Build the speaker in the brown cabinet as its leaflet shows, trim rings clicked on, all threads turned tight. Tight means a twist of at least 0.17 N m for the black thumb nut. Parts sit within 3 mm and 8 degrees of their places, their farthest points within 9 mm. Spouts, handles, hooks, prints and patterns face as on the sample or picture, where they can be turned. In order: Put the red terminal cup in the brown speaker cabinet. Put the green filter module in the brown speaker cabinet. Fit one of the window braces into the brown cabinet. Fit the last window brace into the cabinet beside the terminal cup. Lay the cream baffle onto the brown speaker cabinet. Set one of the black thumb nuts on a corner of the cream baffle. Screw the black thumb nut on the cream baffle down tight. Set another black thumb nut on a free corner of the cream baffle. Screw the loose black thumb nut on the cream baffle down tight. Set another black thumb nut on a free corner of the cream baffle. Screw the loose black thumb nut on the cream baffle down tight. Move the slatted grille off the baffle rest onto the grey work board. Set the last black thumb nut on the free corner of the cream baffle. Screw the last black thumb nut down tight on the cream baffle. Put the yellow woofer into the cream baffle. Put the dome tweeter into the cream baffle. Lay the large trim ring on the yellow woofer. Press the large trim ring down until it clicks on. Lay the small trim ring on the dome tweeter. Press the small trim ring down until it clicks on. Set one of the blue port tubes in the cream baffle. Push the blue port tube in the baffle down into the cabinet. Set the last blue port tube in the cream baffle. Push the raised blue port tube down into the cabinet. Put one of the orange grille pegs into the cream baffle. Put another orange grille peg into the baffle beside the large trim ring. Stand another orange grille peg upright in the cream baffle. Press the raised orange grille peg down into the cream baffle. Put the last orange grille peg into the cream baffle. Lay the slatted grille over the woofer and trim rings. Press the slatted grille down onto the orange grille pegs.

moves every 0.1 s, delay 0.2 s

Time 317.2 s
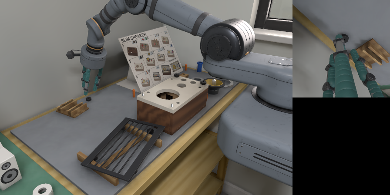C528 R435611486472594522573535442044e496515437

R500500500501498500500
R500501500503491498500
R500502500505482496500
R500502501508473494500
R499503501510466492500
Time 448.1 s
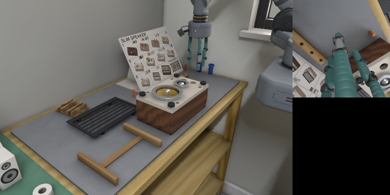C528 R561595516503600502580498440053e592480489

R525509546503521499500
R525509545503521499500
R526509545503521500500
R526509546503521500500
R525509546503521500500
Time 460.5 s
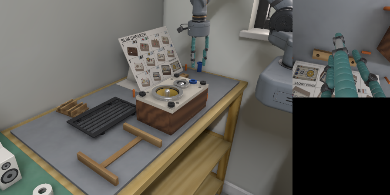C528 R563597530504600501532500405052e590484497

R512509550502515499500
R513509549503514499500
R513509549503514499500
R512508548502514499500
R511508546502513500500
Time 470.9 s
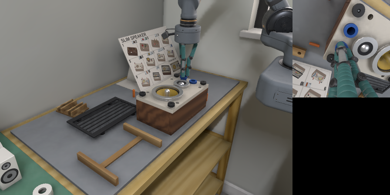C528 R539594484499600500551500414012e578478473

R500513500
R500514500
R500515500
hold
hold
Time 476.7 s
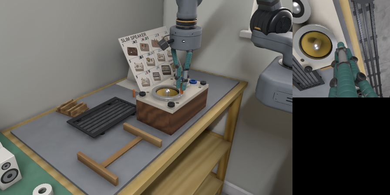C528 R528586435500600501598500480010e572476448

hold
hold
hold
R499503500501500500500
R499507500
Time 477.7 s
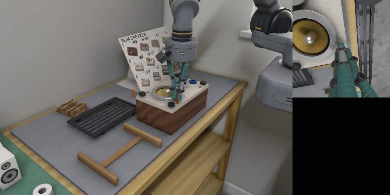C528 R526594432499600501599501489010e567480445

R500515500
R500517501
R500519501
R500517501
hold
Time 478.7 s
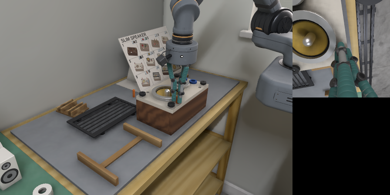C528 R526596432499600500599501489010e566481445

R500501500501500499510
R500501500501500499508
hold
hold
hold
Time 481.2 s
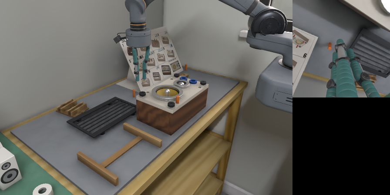C528 R490598487501600500549499413024e543499471

R490530513501507501500
R495525505
R498514501
hold
R500500500
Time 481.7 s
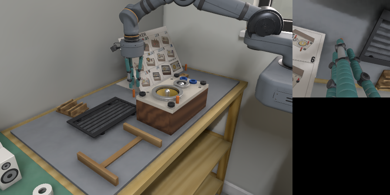C528 R484611496501600500536500407024e535514477

hold
R500502500
R500509499
R501517497
R500520498e500514501
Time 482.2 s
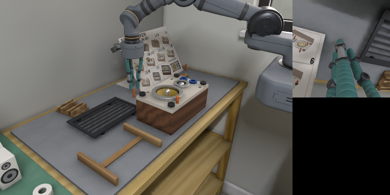C528 R484612496500600500536500407024e535514477

R500517499500500500476
R500509500
R500503500
hold
R500500500
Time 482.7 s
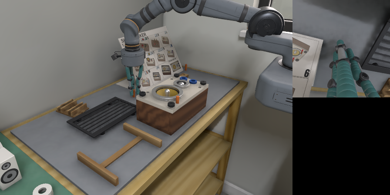C528 R485620495500600500536500407016e534520477

hold
hold
hold
R500498499
R501489498500499500500
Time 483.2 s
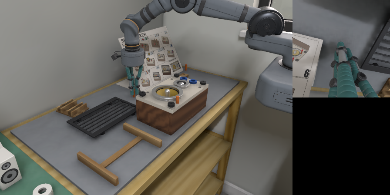C528 R485620495500600500536500407011e534520478

R502479495500496500500
R507472483500488500500
R512470470499480500500
R514470463499475500500
R515470463500473500500
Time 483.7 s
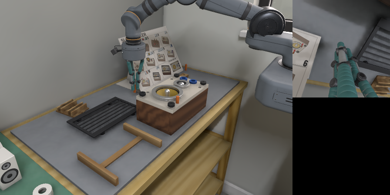C528 R486611490499600500547501412010e536513476

R514471462500473499500
R514471462499473499500
R514471462499473499500
R515472462500473499500
R514478462500474499500
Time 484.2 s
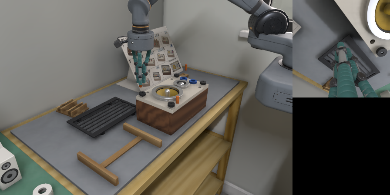C528 R494595470498600500583502445010e546495465

R513487466499476499500
R508502479499485499500
R503513492499494500500
R500512499
R500505500500500500500
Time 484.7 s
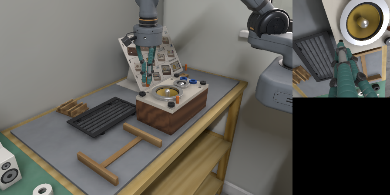C528 R500588454499600500598501480010e553487456

hold
hold
R499504500501500499500
R500508501501500498500
R500509501501500498500
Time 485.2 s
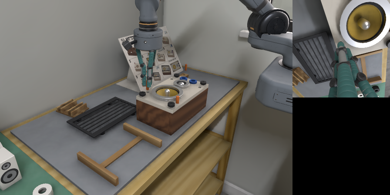C528 R500591454499600500598501481010e552488455

R500509501
R500508500
R500509500
R499512500
R499515500
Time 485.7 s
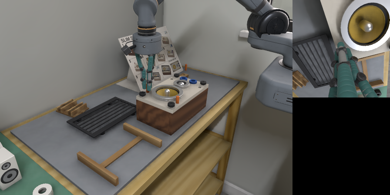C528 R500594454501600501598500481010e549490455

R499517500
R499518500
hold
R499514501
R499508501
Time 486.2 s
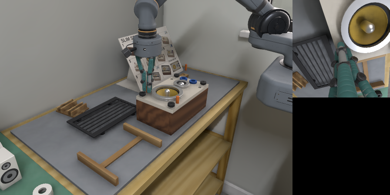C528 R500596454500600501598500480010e548491455

R499501501
R499500500
hold
hold
R500500500500500500510
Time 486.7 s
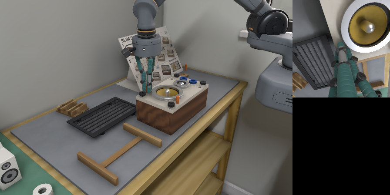C528 R500596454501600501598499481010e548491455

R500500500500500500508
hold
hold
hold
hold
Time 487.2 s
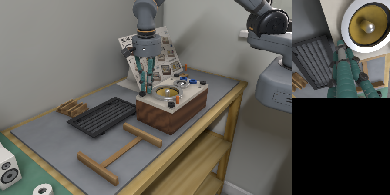C528 R500596454501600501598499481018e548491455

R500493500
R499481500
R502469504500502501500
R507462512500505500500
R515470523500509500506
R521489534500514500500
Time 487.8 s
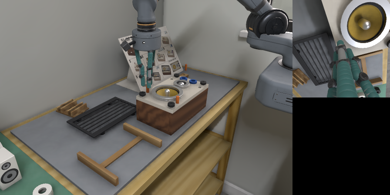C528 R500589454501600501598500480018e551487455

R526505543500517500500
R528511545500518500500e520500527
R528511544500518500500
R528511543500518500500
R527511543500518500500
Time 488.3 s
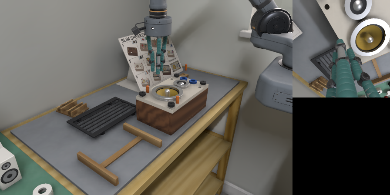C528 R511584473500600501590500455024e563482466

R527511543500518500500
R528511544500518500500
R528511544500518500500
R527511544500518500500
R526511543500518500500
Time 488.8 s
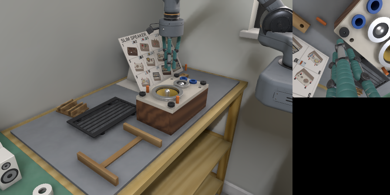C528 R526590496500600500570500428024e572483479

R526514541501517500500
R524518538501515500500
R519524529500512500500
R511530519500508500500
R505532510501504500500
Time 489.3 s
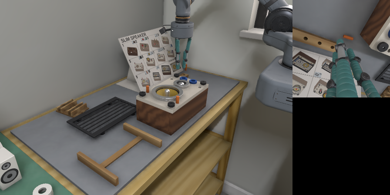C528 R541597519500600500543500410024e578487493

R502527503
R501518500
R500508499
hold
hold
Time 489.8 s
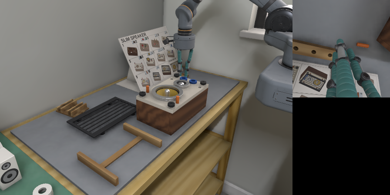C528 R544611524500600500536500407024e575495499

hold
R497500497500491500504e500503498
R495501494500482500500
R493502491500473500500
R492503488500466500500
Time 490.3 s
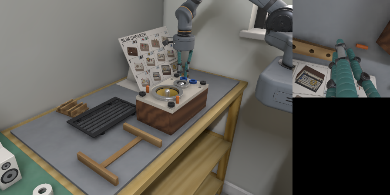C528 R543612524500600500544500410027e575495499

R490503487500462500500
R490503487499462500500
R491503487499463500500
R491502488500465500500
R493501491500472500500
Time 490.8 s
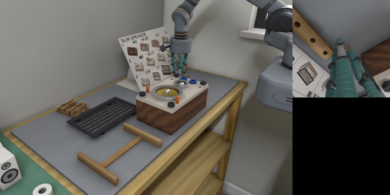C528 R538613517500600500589500455028e572496496

R495501494499481501500
R498501497499490501500
R500501499500497500500
R500500500
hold
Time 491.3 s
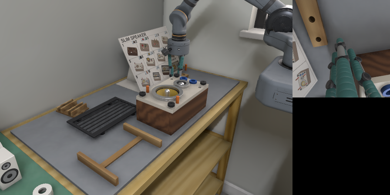C528 R536614513500600500600500492028e569497493

R500501500
R500508500
R500515501
R500519501
R500519500
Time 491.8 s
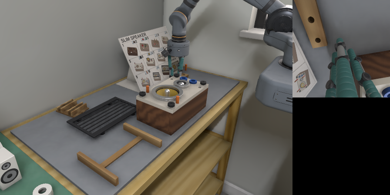C528 R536616513500600500600500491028e569497494

R500516500
R500511500500500500482
R500506500
hold
R502501500500500500500
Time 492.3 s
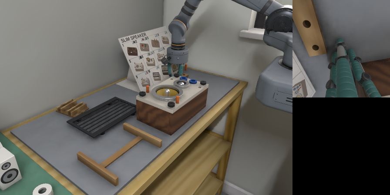C528 R535624514500600500600500491025e566503496

hold
hold
R500499500500500500495
R500491500
R500482500500501500500
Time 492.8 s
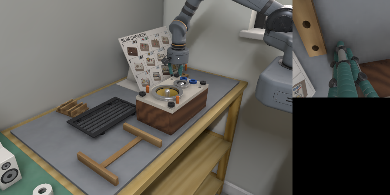C528 R536624514500600500600500491014e566504496

R504477502500504500500e511486497
R509479505500509499500e516487498
R518489511500520499500
R526501516500529500500
R530508517500532500500
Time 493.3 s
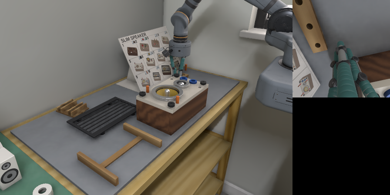C528 R538615515500600501598500481014e571498494

R528510516500529500500
R518513510500520500500
R508515505500510500500
R502510501
R500503500
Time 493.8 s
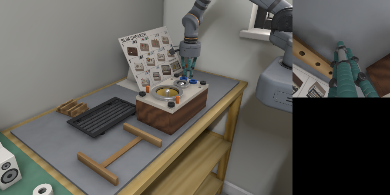C528 R551620522500600500578500438014e578499501

hold
hold
hold
R500503500
R500505500
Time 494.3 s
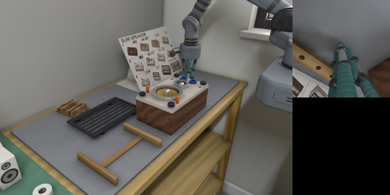C528 R551622523500600500578500437014e578500502

R500505500
R500505500
R500505500
hold
R500500500
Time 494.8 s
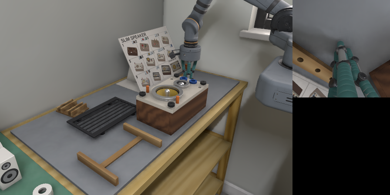C528 R551624523500600500578500437014e577502502

hold
hold
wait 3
R500500500500500500510
hold
hold
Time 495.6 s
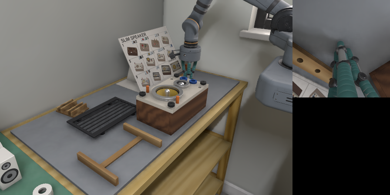C528 R551625523500600500578500437014e577502502

R499500501
R499501501
hold
R500500500
R500492500
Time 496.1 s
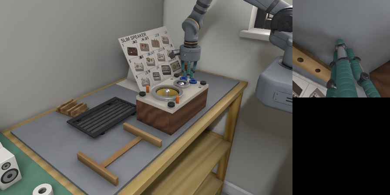C528 R551624523500600500578500437024e577502502

R499482500500500499500
R497480498502500495500
R494484497504500489505
R489492497506500484500
R487498497507500482500
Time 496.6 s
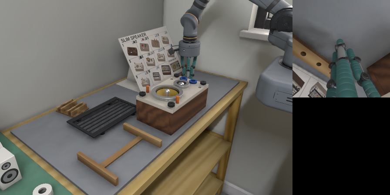C528 R551618522504600502578498437024e577498500

R488501496508500481500
R489501496508500481500
R489500496508500481500
R488500496508499481500
R488501496508499482500
